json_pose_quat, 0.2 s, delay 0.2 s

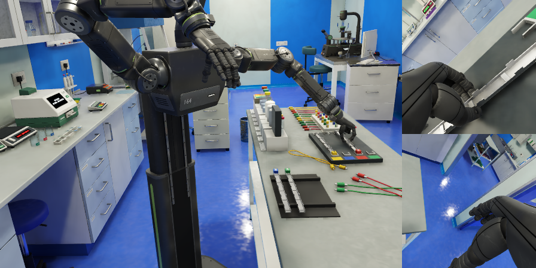R 507 -272 483, 0 0 -100, 100 0 0, 81, tips 13 -10 103, 18 89 104, 3 90 105, -11 90 102, -24 88 86. L 371 678 38, -1 1 -100, -72 -70 0, 14, tips 13 -26 104, 20 -53 105, 5 -52 105, -8 -36 47, -18 -35 43. Base. Camera 1050 -807 614, -72 62 -32, 67 74 -6
{"right": {"position": [0.507, -0.272, 0.483], "rotation": [0.000, -0.707, -0.707, 0.001], "gripper": 0.081, "thumb": [0.013, -0.010, 0.103], "index": [0.018, 0.089, 0.104], "middle": [0.003, 0.090, 0.105], "ring": [-0.011, 0.090, 0.102], "little": [-0.024, 0.088, 0.086]}, "left": {"position": [0.371, 0.678, 0.038], "rotation": [0.001, -0.921, 0.389, 0.008], "gripper": 0.014, "thumb": [0.013, -0.026, 0.104], "index": [0.020, -0.053, 0.105], "middle": [0.005, -0.052, 0.105], "ring": [-0.008, -0.036, 0.047], "little": [-0.018, -0.035, 0.043]}, "base": [0.000, 0.000, 0.000]}

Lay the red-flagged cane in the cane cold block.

{"right": {"rotation": [0.000, -0.707, -0.707, 0.000]}, "left": {"position": [0.373, 0.677, 0.034], "rotation": [-0.001, -0.921, 0.389, -0.007], "gripper": 0.001, "thumb": [0.014, -0.036, 0.101], "index": [0.019, -0.049, 0.104], "middle": [0.005, -0.046, 0.103]}}
